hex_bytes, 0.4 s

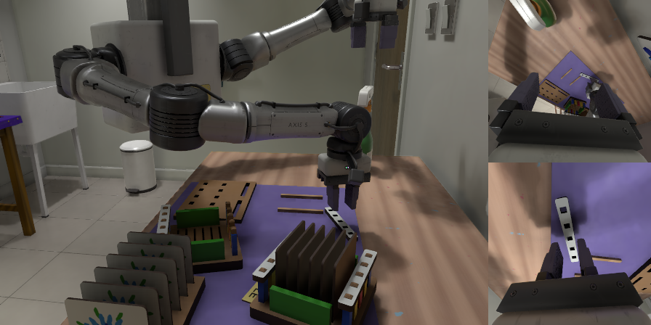R 197 346 744, 0 100 0, -99 0 -16, 28. L 313 34 987, 0 100 0, 39 0 -92, 94. Base. Camera 413, -1 32 95, 100 3 0

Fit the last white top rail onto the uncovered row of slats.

800800800800800800B4D8008008008008008000008057F0810
